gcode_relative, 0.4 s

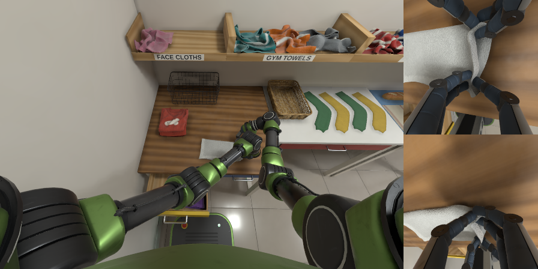R 582 -243 803, -18 25 -95, -30 -93 -19, 0, tips 0 1 144, 12 12 141, -12 13 148. L 488 -229 803, 21 28 -94, -21 -92 -32, 0, tips 0 10 144, 12 -5 147, -12 -8 147. Base. Head 0 57. Camera 105 -3 1639, 54 0 -84, 0 -100 0

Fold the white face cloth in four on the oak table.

T1 G91 G1 X0.8 Y10.7 Z21.6 A-3.5 B-0.8 C0.3 S0.0
T1 M100 (thumb) 0.0 0.9 -1.3
T1 M100 (index) 0.0 -1.0 -0.1
T1 M100 (middle) 0.0 -1.7 -0.7
T2 G91 G1 X0.5 Y10.4 Z22.1 A-4.7 B-1.1 C-1.5 S0.0
T2 M100 (thumb) 0.0 12.5 9.9
T2 M100 (index) 0.0 -9.3 7.0
T2 M100 (middle) 0.0 -9.0 6.4
